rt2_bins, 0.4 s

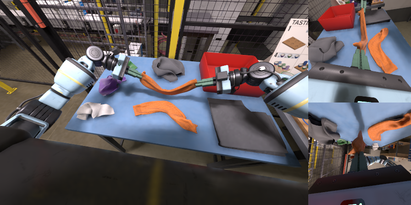R 572 -146 150, 12 87 -47, -94 -5 -32, 2. L 590 145 150, 7 -89 -46, -94 10 -33, 3. Base. Head 8 54. Camera 186 11 500, 57 9 -81, 15 -99 0

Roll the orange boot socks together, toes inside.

0 111 127 115 117 97 140 254 116 129 115 137 99 116 255 128 128 128 128 128
